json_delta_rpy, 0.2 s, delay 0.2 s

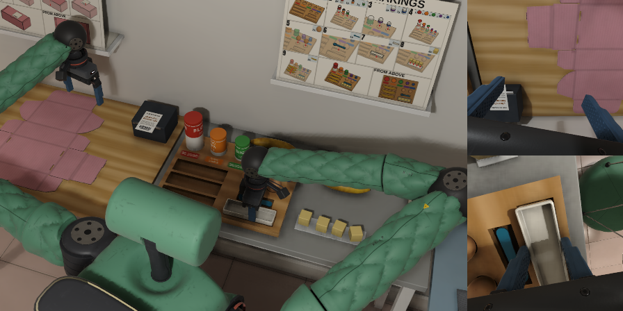R 498 23 53, 0 0 -100, -97 -23 0, 45. L 480 617 243, 0 0 -100, 0 100 0, 110. Camera -393 -442 1359, 58 35 -73, 52 -85 1

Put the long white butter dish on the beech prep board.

{"right": {"position": {"x": -0.8, "y": -0.2, "z": -2.2}, "grip": 0.32}, "left": {"position": {"x": -0.1, "y": 0.0, "z": 0.0}}}
